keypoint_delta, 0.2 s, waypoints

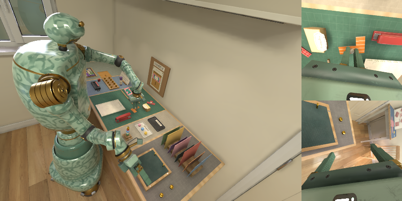R 56 633 281, 64 67 -37, 42 -72 -56, 110. L -15 730 867, 0 100 0, -89 0 -46, 13. Base. Camera 777, 9 59 80, 99 -15 0

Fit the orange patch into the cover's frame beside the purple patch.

R500500501 L460484546510501504485501496 B500500500
